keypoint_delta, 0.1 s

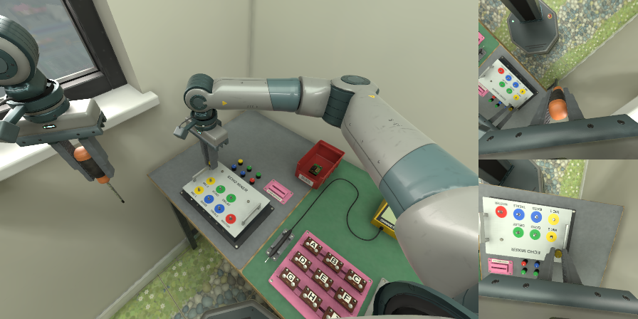R -91 536 451, 0 100 1, -72 -1 69, 18. L -308 373 286, 0 100 1, -97 0 -23, 29. Base. Head -12 49. Camera 628, 0 75 66, 100 0 0

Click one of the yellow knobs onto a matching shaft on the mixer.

R472502446487500512513500487 L500500500528499507472499493 B500500500 E500500
